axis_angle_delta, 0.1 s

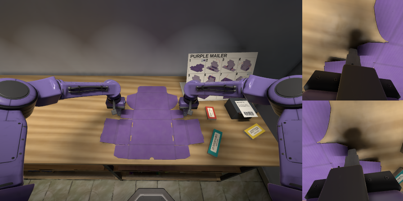R 564 -202 26, 0 -1 -100, -1 -100 1, 0. L 566 193 26, 0 1 -100, -1 -100 -1, 0. Base. Head 0 50. Camera 127 0 664, 64 0 -77, 0 -100 0

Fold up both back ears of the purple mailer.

right position: 0.0 1.1 2.1; rotation: 1.00 -0.01 0.08 0.5
left position: 0.0 -1.0 2.1; rotation: -0.99 -0.01 -0.14 0.5
base: 0.0 0.0 0.0
